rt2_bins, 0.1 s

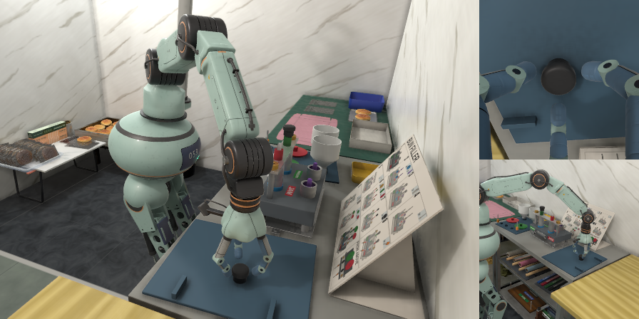R 446 -467 49, 0 0 -100, 54 84 0, 52, tips 0 -34 146, 29 17 147, -30 16 146. Base. Camera 604 -993 543, -29 87 -41, 94 34 5

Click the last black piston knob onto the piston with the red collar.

0 128 128 125 128 128 128 163 128 128 128 128 128 128 128 128 128 128 128 128
